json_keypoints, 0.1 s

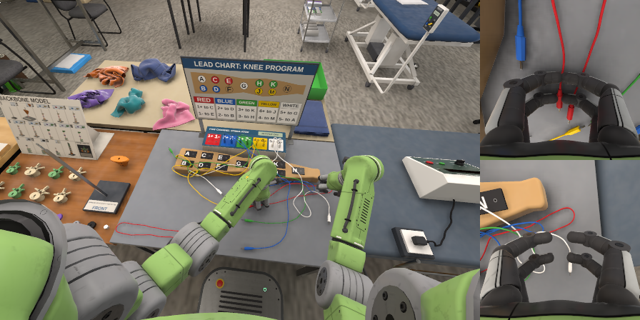R 490 -314 845, 26 -5 -97, -18 -98 0, 19, tips 18 -18 131, 18 18 131, -18 18 130, -18 -18 131. L 449 -31 757, 0 -1 -100, -91 -42 0, 0, tips 18 8 130, 18 -4 130, -18 -10 129, -18 10 129. Base. Camera 104 7 1540, 57 6 -82, 11 -99 0
{"right": {"points": [459.6, -308.6, 960.7, 493.9, -295.1, 844.8, 486.9, -333.8, 844.9], "thumb": [18.4, -17.7, 130.6], "index": [18.4, 17.6, 130.6], "middle": [-18.4, 18.1, 130.4], "ring": [-18.4, -17.8, 130.7]}, "left": {"points": [448.3, -30.0, 876.6, 439.5, -35.0, 756.6, 457.6, -26.5, 756.6], "thumb": [18.1, 7.6, 130.0], "index": [18.4, -4.2, 130.0], "middle": [-18.4, -9.8, 128.9], "ring": [-18.4, 10.1, 128.9]}, "base": [0.0, 0.0, 0.000]}

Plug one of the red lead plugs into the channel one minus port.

{"right": {"points": [459.9, -308.4, 960.5, 494.1, -295.2, 844.6, 487.1, -333.5, 844.8], "thumb": [18.4, -18.1, 130.6], "index": [18.4, 18.0, 130.5], "middle": [-18.4, 18.4, 130.8], "ring": [-18.4, -18.2, 130.2]}, "left": {"points": [447.9, -29.7, 874.5, 438.8, -34.3, 754.5, 456.9, -25.8, 754.5], "thumb": [18.2, -10.7, 115.5], "index": [18.4, 22.0, 106.6], "middle": [-18.4, 15.6, 109.2], "ring": [-18.4, -15.5, 109.3]}, "base": [-0.1, 0.0, 0.000]}
